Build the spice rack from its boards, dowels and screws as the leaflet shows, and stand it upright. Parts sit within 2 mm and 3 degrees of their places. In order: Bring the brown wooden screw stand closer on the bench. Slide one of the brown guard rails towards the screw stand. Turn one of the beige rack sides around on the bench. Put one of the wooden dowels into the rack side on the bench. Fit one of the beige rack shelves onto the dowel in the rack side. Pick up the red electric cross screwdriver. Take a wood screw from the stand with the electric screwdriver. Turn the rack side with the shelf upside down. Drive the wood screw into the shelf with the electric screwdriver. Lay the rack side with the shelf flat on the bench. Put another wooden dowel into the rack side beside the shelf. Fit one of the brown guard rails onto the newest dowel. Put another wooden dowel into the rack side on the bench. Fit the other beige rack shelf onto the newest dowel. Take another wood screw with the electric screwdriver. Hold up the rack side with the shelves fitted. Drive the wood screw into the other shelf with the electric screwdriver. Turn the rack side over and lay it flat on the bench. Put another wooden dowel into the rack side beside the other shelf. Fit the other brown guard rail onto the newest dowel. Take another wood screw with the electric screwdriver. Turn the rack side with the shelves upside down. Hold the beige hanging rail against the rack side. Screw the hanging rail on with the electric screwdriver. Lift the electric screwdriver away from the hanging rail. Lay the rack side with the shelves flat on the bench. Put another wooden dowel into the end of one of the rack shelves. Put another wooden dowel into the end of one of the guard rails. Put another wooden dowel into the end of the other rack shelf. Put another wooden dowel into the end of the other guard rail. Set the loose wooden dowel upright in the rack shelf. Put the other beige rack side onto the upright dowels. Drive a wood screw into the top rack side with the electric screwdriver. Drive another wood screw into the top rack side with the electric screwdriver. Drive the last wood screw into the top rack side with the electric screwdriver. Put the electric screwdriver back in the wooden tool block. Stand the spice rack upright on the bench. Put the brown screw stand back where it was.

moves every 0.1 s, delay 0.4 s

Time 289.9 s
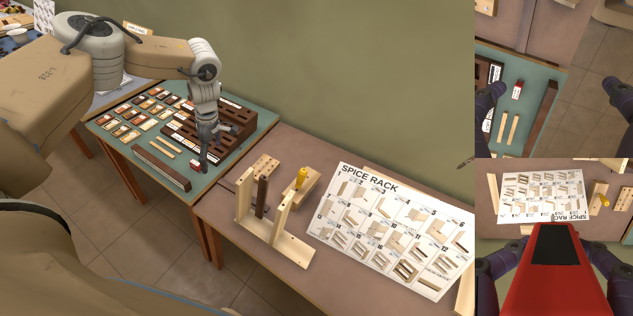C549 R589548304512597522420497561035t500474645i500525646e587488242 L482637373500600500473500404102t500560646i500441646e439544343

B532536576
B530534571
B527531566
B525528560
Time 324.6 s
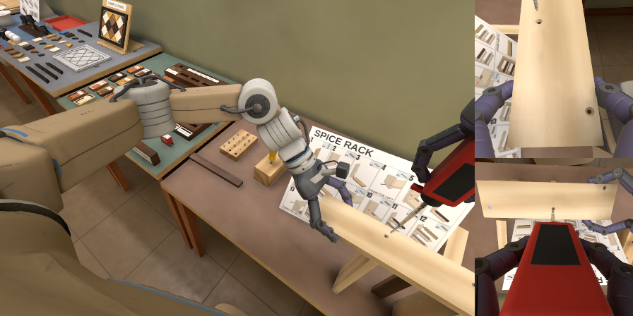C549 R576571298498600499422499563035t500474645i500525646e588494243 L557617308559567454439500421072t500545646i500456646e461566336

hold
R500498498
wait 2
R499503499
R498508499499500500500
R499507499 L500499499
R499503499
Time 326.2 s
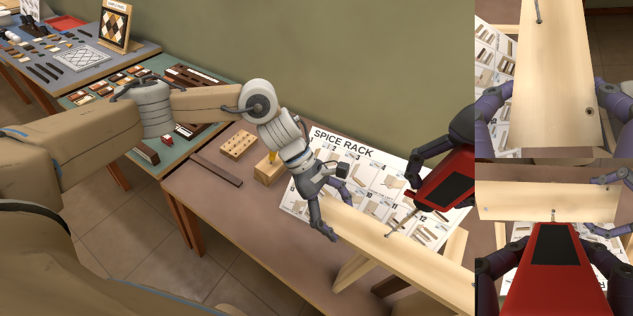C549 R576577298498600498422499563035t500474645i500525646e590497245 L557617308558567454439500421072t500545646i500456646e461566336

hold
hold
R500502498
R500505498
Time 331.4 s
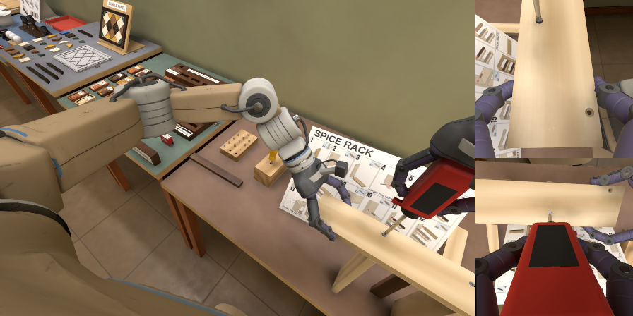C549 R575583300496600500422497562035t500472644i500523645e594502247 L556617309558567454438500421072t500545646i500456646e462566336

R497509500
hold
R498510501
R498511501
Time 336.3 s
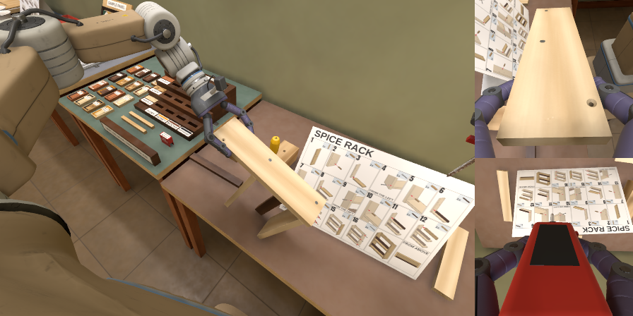C549 R592556307511597521420496560035t500473645i500524646e590488235 L507598348559565453438500421072t500545646i500456646e426544340

L501499496
L514496487
L528494476
L535494470
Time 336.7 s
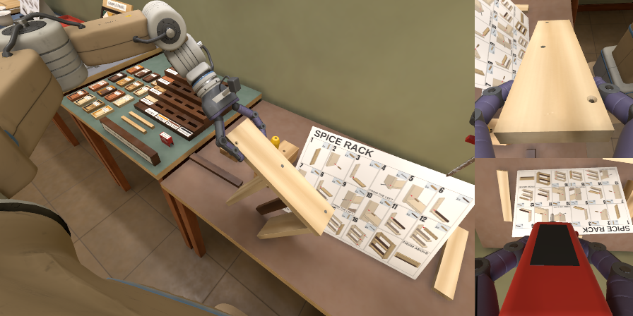C549 R592556307512597521420496560035t500473645i500524646e589488235 L510597345560565453438500421072t500545646i500456646e426545340

L537496469e520504503
L537499469
L536501470
L535504470
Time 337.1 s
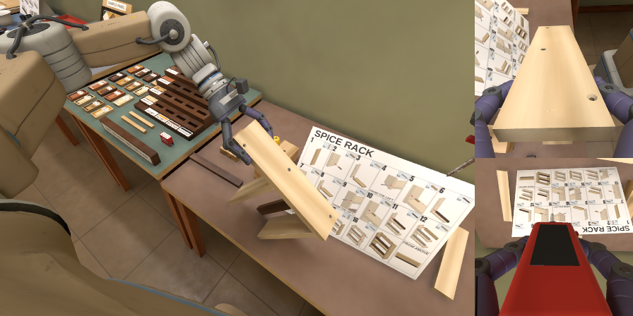C549 R592556307512597521420496560035t500473645i500524646e590488235 L518596339560565453438500421072t500545646i500456646e430547340

L536506470
L536509469
L536511469
L536513470
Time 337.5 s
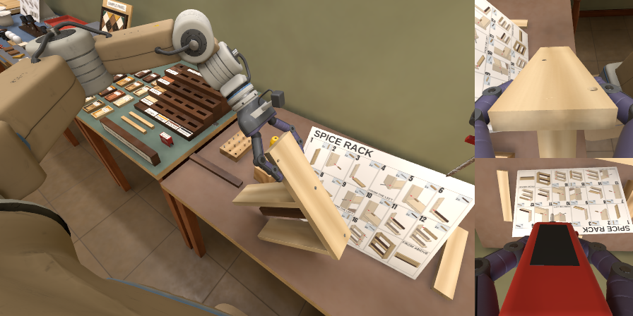C549 R592556307512597521420496560035t500473645i500524646e589488236 L533596327559565453438499421072t500545646i500456646e439549342

L536516470e535512492
L533517473e532510491
L528517477
L521513482
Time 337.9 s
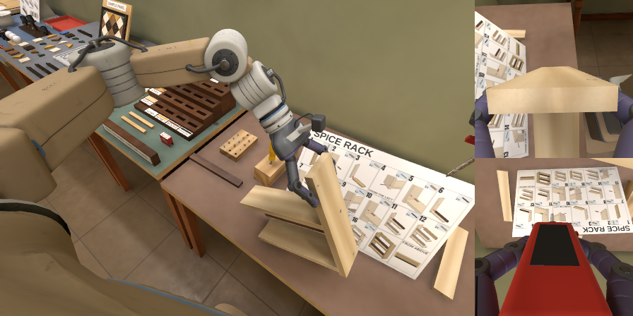C549 R592556307512597521420496560035t500473645i500524646e589488235 L548600314559565453438499422072t500545646i500456646e453555340

L513509488
L500504499501499500500t500456487i500562471
L488501508502499502500
L476502517504500504500
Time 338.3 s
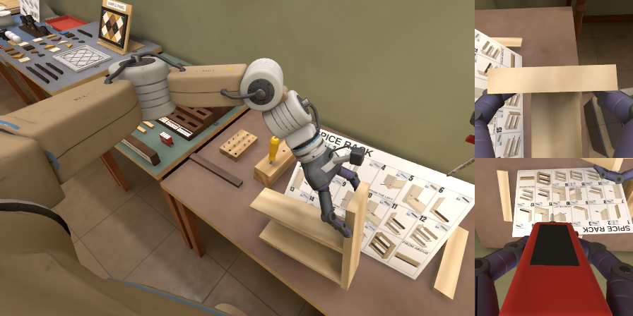C549 R592556307511597521420496560035t500473645i500524646e589488235 L561609304559565452438499422072t500545646i500456646e465559336

L468504523505500506500
L461506529506500508500
L457507531507501509500e478484507
L455507533508500509500e478484507
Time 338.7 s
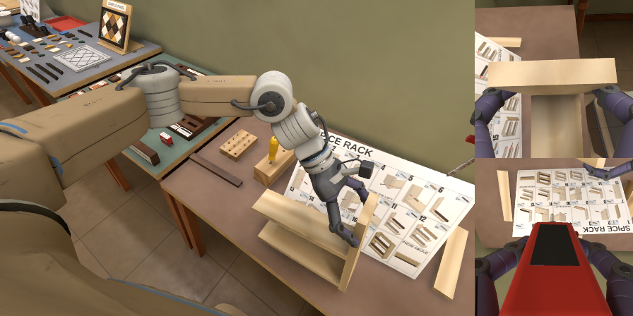C549 R592556307511597521420496560035t500473645i500524646e589488236 L561611304558568454439499421072t500545646i500456646e464558337

L455507533508500509500e479483506
L460506529507500509500e484488503
L466505525506501508500e490490502
L476503517504501505500e493494501
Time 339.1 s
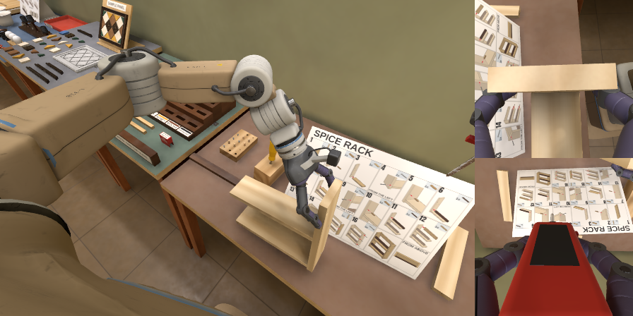C549 R592556307511597521420496560035t500473645i500524646e589488235 L544615317549578461438500421072t500545646i500456646e454553340

L485501511503500503500e496494501
L497500501502500502500
L507500492
L518500484
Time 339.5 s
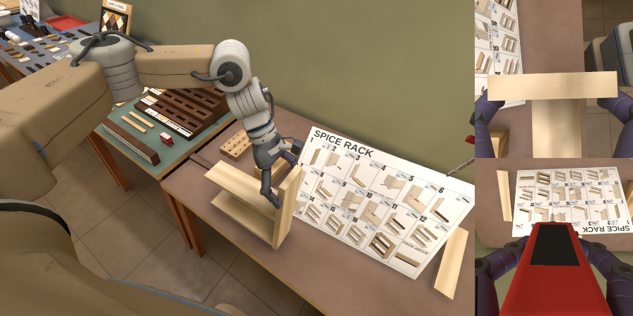C549 R592556307512597521420496560035t500473645i500524646e589488235 L529619330540586469438500421072t500545646i500456646e448549341

L525499479
L527501478
L525502479
L519504483
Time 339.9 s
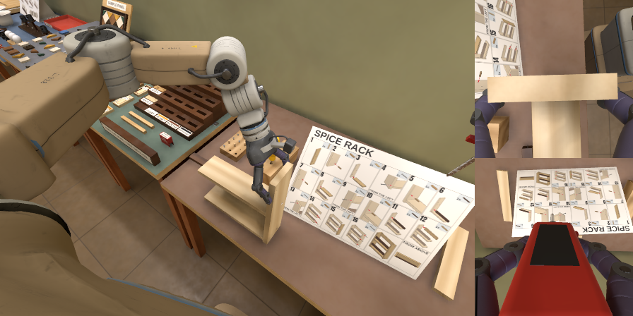C549 R592555307512597521420496560035t500473645i500524646e589488235 L528620330538588470438500421072t500545646i500456646e451549341

L513505487
L506504492
hold
hold
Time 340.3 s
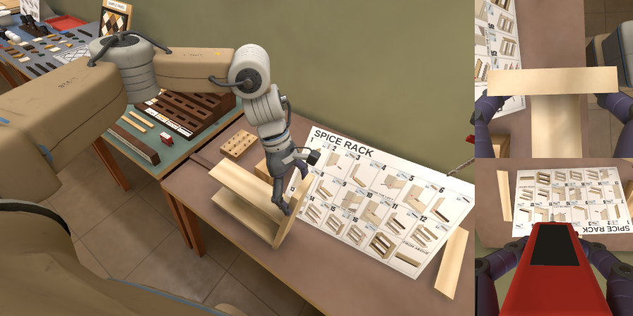C549 R592556307512597521420496560035t500473645i500524646e589488236 L539620322538588470438500421072t500545646i500456646e460550339

hold
L505503494
L513503488
L522506481
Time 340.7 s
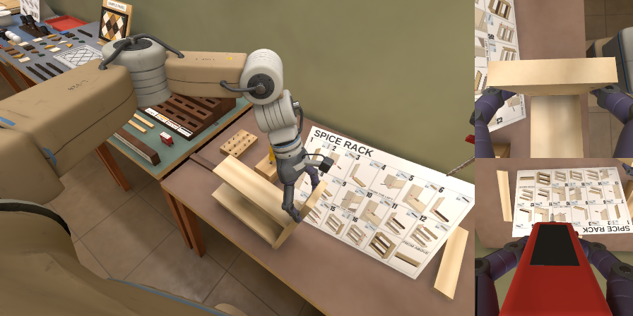C549 R592556307511597521420496560035t500473645i500524646e589488236 L542620320538588471438500421072t500545646i500456646e462550339

L528509476
L530513474
L527514477e529508484
L521513481e524506486
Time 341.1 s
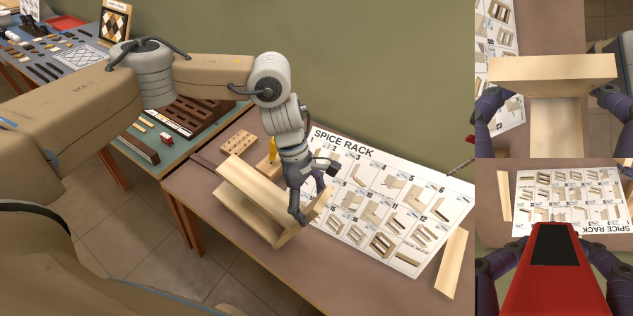C549 R592556307512597521420496560035t500473645i500524646e589488236 L547621316537588470438500421072t500545646i500456646e468551337

L513509487e516505490
L505504494e508504495
L500501498e503502498
Le501501499
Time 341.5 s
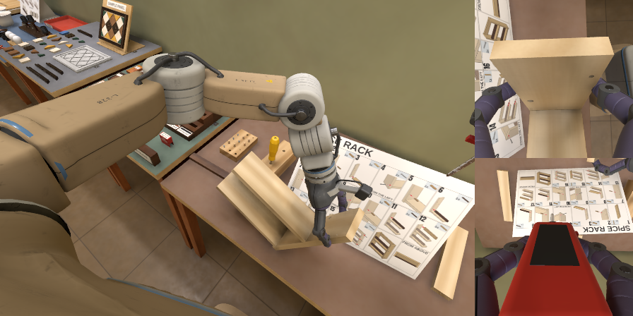C549 R592556307511597521420496560035t500473645i500524646e589488236 L558627306537588470438500421072t500545646i500456646e479554331

hold
L500500498
L504504495
L510508490
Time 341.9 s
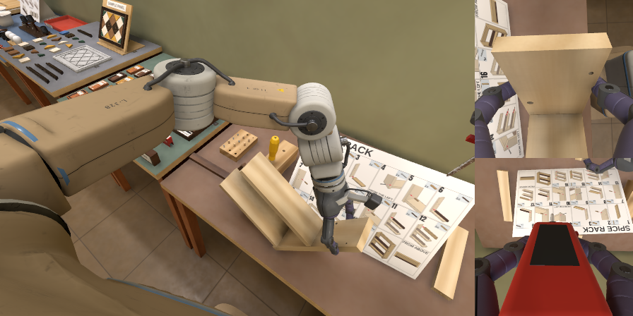C549 R592556307511597521420496560035t500473645i500524646e589488236 L560628305537588470438500421072t500545646i500456646e481555330

L515513486
L518516484
L516514486
L509511491
